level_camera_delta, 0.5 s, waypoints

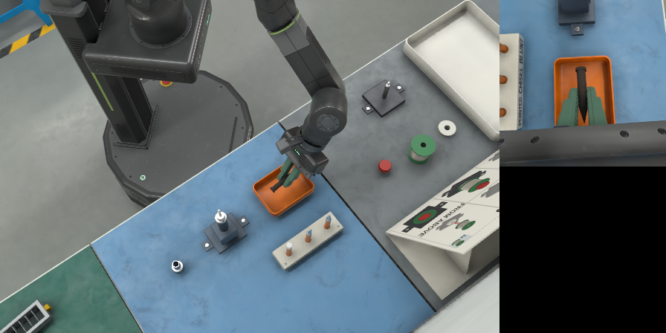R 25 1246 517, -40 87 -30, -60 0 80, 11. Camera 1312, -4 91 40, 100 5 0

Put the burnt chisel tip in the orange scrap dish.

R499528499500500500489
